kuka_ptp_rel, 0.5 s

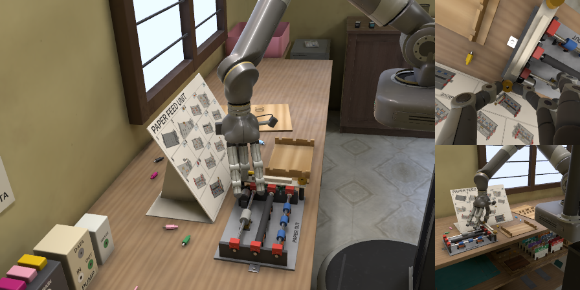R joints -5 47 42 105 -55 52 -65, 486 334 78, -1 3 -100, -49 87 4, 17, tips 0 -21 175, 30 105 172, 0 19 177, -30 109 170. Torso joints 782. Base. Camera 146 1275 686, 35 -81 -46, -93 -37 -6

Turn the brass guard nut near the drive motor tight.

PTP_REL {A1 -0.70, A2 -0.56, A3 -0.99, A4 0.23, A5 1.05, A6 -0.79, A7 5.87}
GRIP(2.3)
SET_index({index_x 0.0, index_y -1.5, index_z 0.8})
SET_ring({ring_x 0.0, ring_y -7.3, ring_z 3.6})
